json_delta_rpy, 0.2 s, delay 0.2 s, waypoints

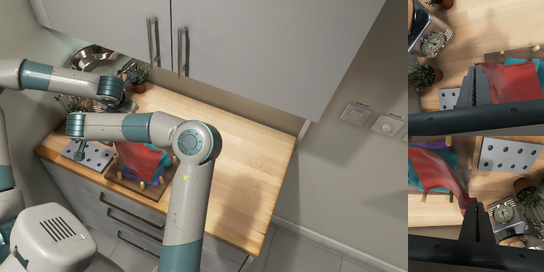R 500 225 219, 51 20 -84, -4 98 21, 3. L 601 226 221, 36 21 -91, 3 -98 -21, 2. Base. Camera 17 -306 1092, 57 20 -79, 41 -91 6

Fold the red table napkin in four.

{"right": {"position": {"x": -5.1, "y": -39.0, "z": 19.0}, "rotation": {"roll": -1.6, "pitch": -10.3, "yaw": -0.3}, "grip": 0.04}, "left": {"position": {"x": -2.3, "y": -38.0, "z": 19.2}, "rotation": {"roll": -1.6, "pitch": -8.9, "yaw": -0.1}, "grip": 0.04}, "base": {"forward": 0.0, "left": -0.2, "turn_left": 0.0}}
